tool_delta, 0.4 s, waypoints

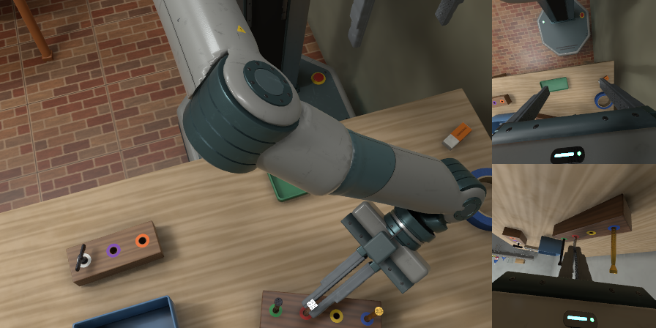R 103 786 128, -68 53 -50, 59 0 -80, 6. L 223 588 491, 0 100 0, 96 0 29, 128. Camera 1671, 0 91 42, 100 0 0

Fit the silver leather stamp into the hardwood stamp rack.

R513499507500499500494 L500500500500500500500
